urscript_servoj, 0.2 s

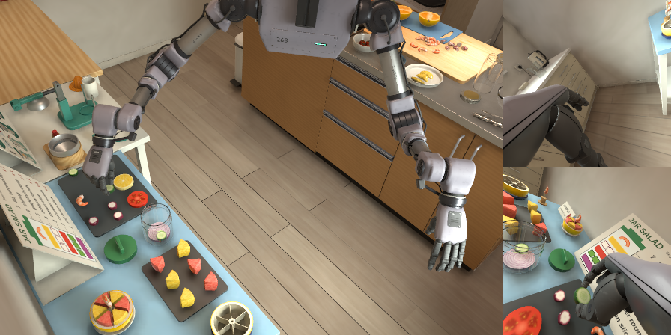R joints 4 45 91 42 -57 6, 501 -543 125, 0 0 -100, 100 -8 0, 14, tips 14 26 124, 22 66 125, 5 45 63, -12 43 56, -28 39 51. L joints 23 24 89 24 -75 0, 592 425 175, 0 0 -100, -100 0 0, 96, tips 15 12 123, 26 -105 124, 5 -106 125, -16 -106 122, -40 -102 103. Torso joints 693. Base. Camera 1335 -2 1144, -70 -8 -71, -15 99 4
servoj([0.0637, 0.7902, 1.5812, 0.7279, -0.9975, 0.1023]) # right
rq_move(217) # right
set_thumb([0.014, 0.026, 0.124]) # right
set_index([0.022, 0.066, 0.125]) # right
set_middle([0.005, 0.045, 0.063]) # right
set_ring([-0.012, 0.043, 0.056]) # right
set_little([-0.028, 0.039, 0.051]) # right
servoj([0.4071, 0.4166, 1.5523, 0.4176, -1.3154, -0.0080]) # left
rq_move(0) # left
set_thumb([0.015, 0.012, 0.123]) # left
set_index([0.026, -0.105, 0.124]) # left
set_middle([0.005, -0.106, 0.125]) # left
set_ring([-0.016, -0.106, 0.122]) # left
set_little([-0.040, -0.102, 0.103]) # left
set_torso([0.693])
set_base([0.000, 0.000, 0.0000])

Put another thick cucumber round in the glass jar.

servoj([0.1380, 0.6944, 1.6359, 0.6600, -1.1131, 0.0656]) # right
rq_move(255) # right
set_thumb([0.016, 0.038, 0.121]) # right
set_index([0.021, 0.054, 0.122]) # right
set_middle([0.005, 0.045, 0.062]) # right
set_ring([-0.012, 0.042, 0.056]) # right
set_little([-0.027, 0.039, 0.051]) # right
servoj([0.4068, 0.4177, 1.5525, 0.4194, -1.3151, -0.0077]) # left
